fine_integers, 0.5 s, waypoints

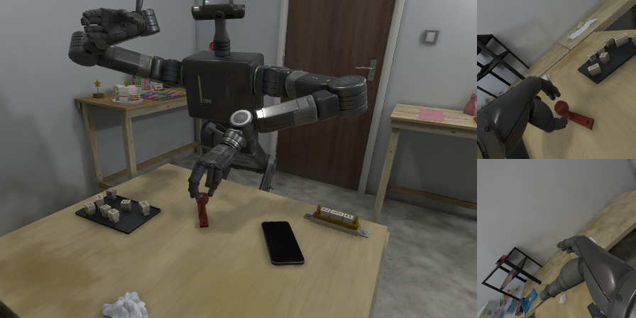R 512 -100 486, 72 68 -13, 69 -72 3, 96, tips 15 -12 123, 21 106 124, 4 106 125, -13 107 122, -28 104 102. L 537 160 69, 30 -7 -95, -93 22 -31, 47, tips 15 -16 125, 23 -77 126, 6 -78 125, -10 -40 66, -22 -40 59. Camera 1159 486 439, -87 -32 -36, -36 93 3
51217,-10018,48581,-18991,-7906,-16912,9600,1493,-1201,12307,2112,10563,12425,394,10631,12533,-1255,10666,12163,-2815,10435,10224,53669,15997,6913,-18128,22978,-3617,4657,1523,-1583,12457,2349,-7703,12569,637,-7777,12528,-998,-3997,6616,-2159,-3958,5925

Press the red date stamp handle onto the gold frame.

51233,-9939,48598,-18979,-7908,-16929,9600,1492,-1200,12307,2113,10562,12425,393,10631,12533,-1256,10666,12164,-2816,10434,10224,53670,15997,6713,-18125,22972,-3627,3830,1525,-2057,12412,2348,-7239,12548,645,-7390,12477,-998,-4097,6616,-2171,-3973,5874
